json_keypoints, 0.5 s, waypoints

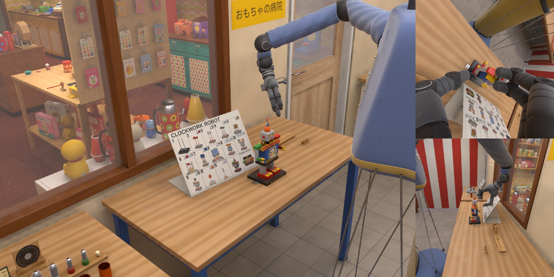R 583 -395 274, -44 46 -77, -22 78 59, 48, tips 0 -42 169, 15 29 160, -15 28 160. Base. Camera 20 1373 1000, 43 -80 -42, -89 -46 -5
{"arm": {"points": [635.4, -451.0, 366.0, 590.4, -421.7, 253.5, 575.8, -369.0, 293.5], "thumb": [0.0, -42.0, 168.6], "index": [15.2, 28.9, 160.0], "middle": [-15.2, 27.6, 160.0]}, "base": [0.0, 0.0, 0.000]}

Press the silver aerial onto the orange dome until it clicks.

{"arm": {"points": [653.0, -461.0, 296.5, 589.4, -394.6, 215.9, 600.7, -362.2, 247.1], "thumb": [0.0, -26.7, 158.3], "index": [15.2, 22.0, 160.1], "middle": [-15.2, 21.7, 159.9]}, "base": [0.1, 0.1, 0.000]}
